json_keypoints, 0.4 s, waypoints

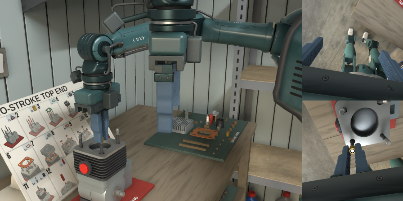R 541 -20 218, -1 0 -100, -35 -94 0, 11. L 357 179 359, 0 0 -100, 0 -100 0, 110. Base. Camera 307 642 516, 16 -94 -29, -99 -17 0
{"right": {"points": [542.0, -20.7, 337.6, 546.0, -6.0, 217.5, 535.2, -34.8, 217.6]}, "left": {"points": [356.7, 178.7, 478.9, 356.8, 113.6, 359.0, 356.6, 243.6, 358.9]}, "base": [0.0, 0.0, 0.000]}

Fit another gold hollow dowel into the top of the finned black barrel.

{"right": {"points": [541.9, -20.4, 309.3, 545.4, -7.1, 189.2, 535.6, -33.3, 189.3]}, "left": {"points": [356.8, 178.6, 478.9, 356.9, 113.5, 358.9, 356.7, 243.5, 358.9]}, "base": [-0.1, -0.1, 0.000]}
